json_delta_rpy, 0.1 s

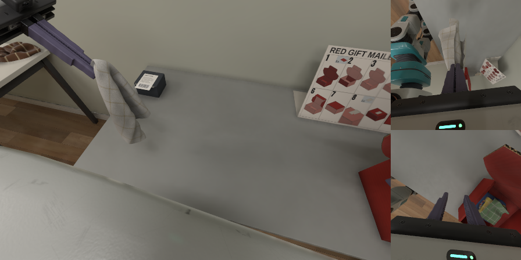R 402 -416 200, 3 5 -100, 52 -85 -2, 45. L 360 330 369, 4 -69 -72, 100 6 0, 2. Base. Head 18 55. Camera 139 23 575, 54 18 -82, 31 -95 0

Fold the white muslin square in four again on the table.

{"right": {"position": {"x": -1.3, "y": 13.9, "z": 0.1}, "rotation": {"roll": 2.3, "pitch": -1.3, "yaw": 2.0}}, "left": {"position": {"x": 0.0, "y": -1.5, "z": -0.6}, "rotation": {"roll": 1.2, "pitch": 0.3, "yaw": 0.0}, "grip": 0.00}}
